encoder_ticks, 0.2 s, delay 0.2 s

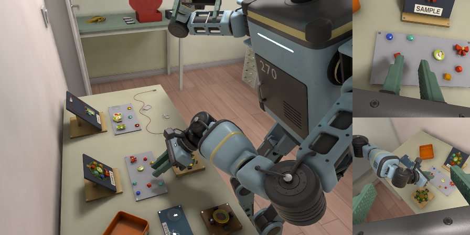R joints 91 48 -22 141 -85 83 31, 350 -124 1253, 43 73 -53, 85 -52 -2, 110. L joints 81 26 -92 109 14 -78 -93, 524 58 851, 72 -8 -69, -9 -100 1, 23. Torso joints 455. Camera 625 614 1429, -24 -79 -56, -96 29 0
3087,2594,1801,3648,1081,2990,2397,110,2973,2349,1000,3285,2203,1164,987,23,455

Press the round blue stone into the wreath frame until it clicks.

3086,2594,1802,3648,1081,2990,2397,110,2981,2350,1027,3169,2230,1220,976,23,455
